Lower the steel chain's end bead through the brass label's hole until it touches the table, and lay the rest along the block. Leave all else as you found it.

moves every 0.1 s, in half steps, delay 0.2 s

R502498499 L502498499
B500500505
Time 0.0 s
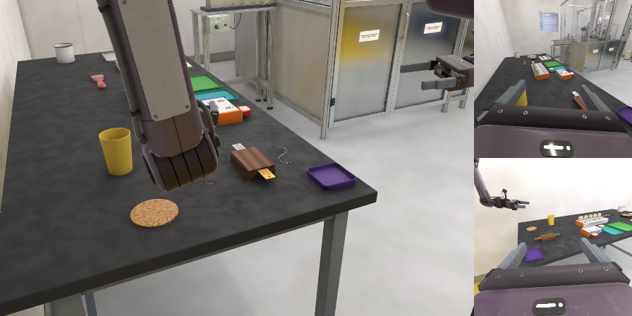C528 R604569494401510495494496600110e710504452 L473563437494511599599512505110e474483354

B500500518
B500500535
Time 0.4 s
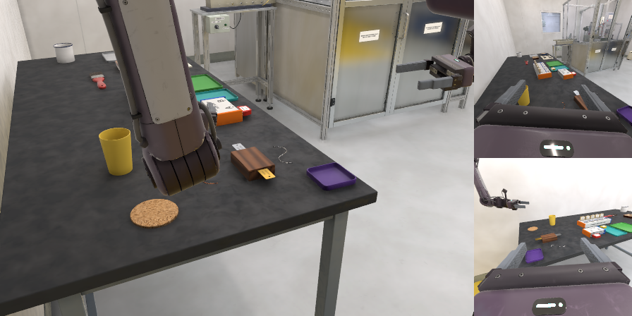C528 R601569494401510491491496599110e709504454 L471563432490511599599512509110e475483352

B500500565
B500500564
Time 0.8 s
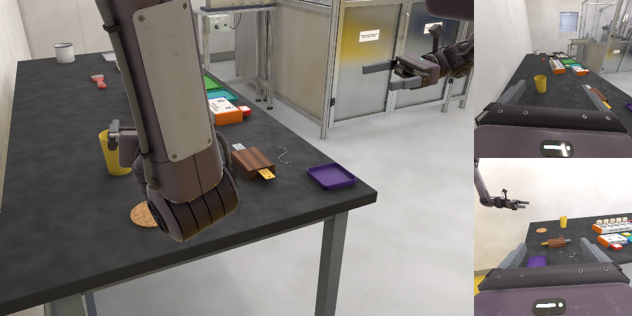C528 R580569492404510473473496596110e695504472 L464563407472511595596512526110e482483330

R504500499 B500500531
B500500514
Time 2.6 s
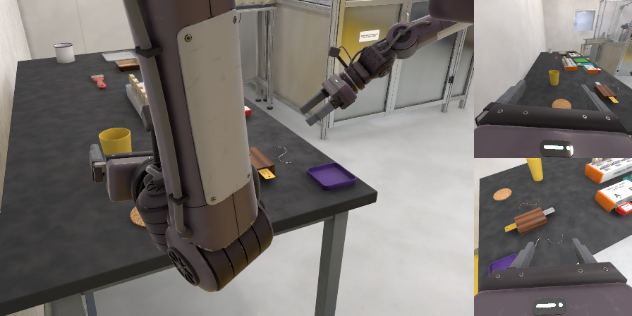C528 R542598501425566496498504600069e662516489 L462563390461511591592512538110e492483313

R472534516502514476500
R481524511503510483500
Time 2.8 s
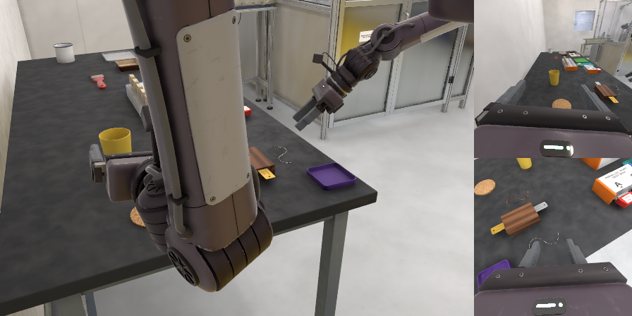C528 R537604503432574502505502600054e654520489 L462563390461511591592512538110e492483313

R494512505501506492500
hold
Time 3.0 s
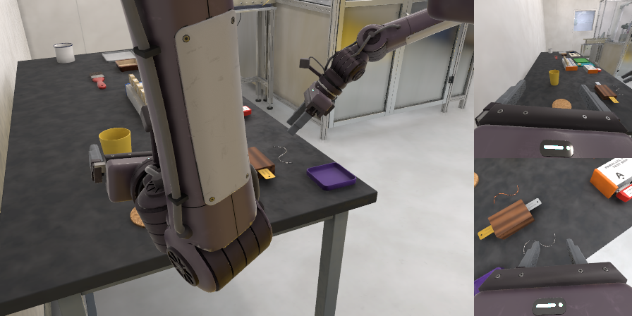C528 R534607505439579505510501599054e646522490 L462563390461511591592512538110e492483313

hold
R504498502
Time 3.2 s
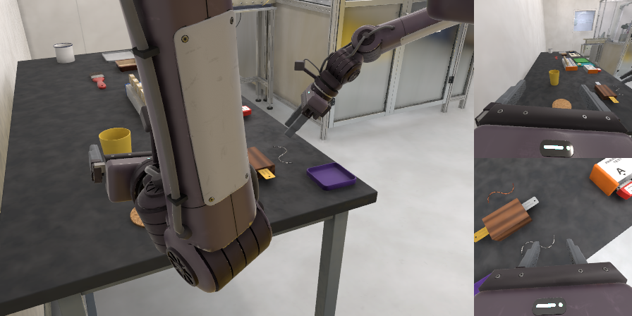C528 R533609505441581507512500599054e643522489 L462563390461511591592512538110e492483313

hold
R494504502500500500472
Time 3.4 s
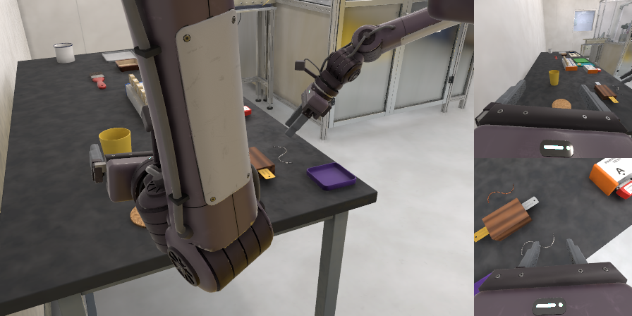C528 R533608505441580507512500599054e643522489 L462563390461511591592512538110e492483313

R484516502
R472526503
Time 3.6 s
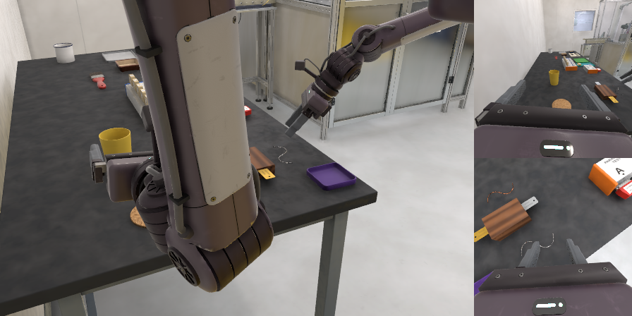C528 R533609506441580507512500599054e643522489 L462563390461511591592512538110e492483313

R465532503
R466528505
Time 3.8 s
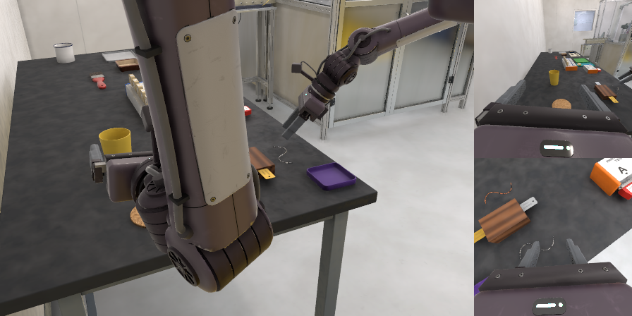C528 R530611506441581507512500599054e641523489 L462563390461511591592512538110e492483313

R478520504503500500500
R490510503
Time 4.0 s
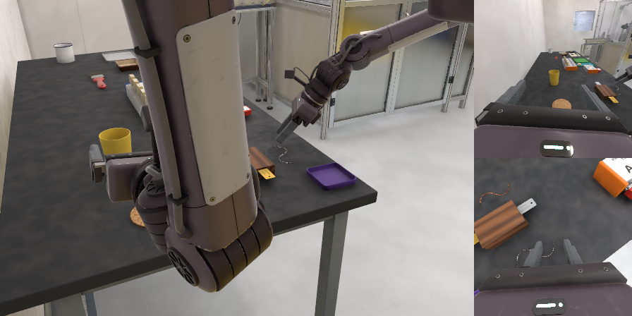C528 R526615506441581507512501599035e635525488 L462563390461511591592512538110e492483313

hold
R502498499
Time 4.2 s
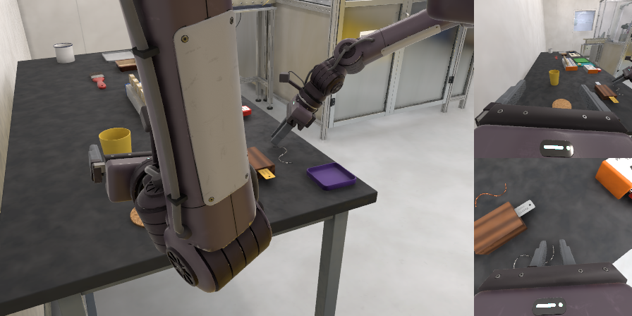C528 R524617507441581507512500599026e631526487 L462563390461511591592512538110e492483313

hold
hold
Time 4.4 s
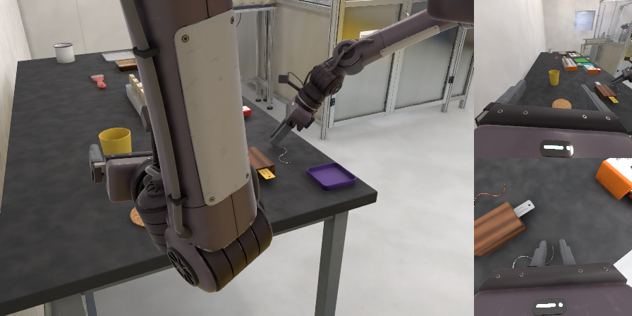C528 R523617507441580507512499599026e630526487 L462563390461511591592512538110e492483313

hold
hold
R504498499
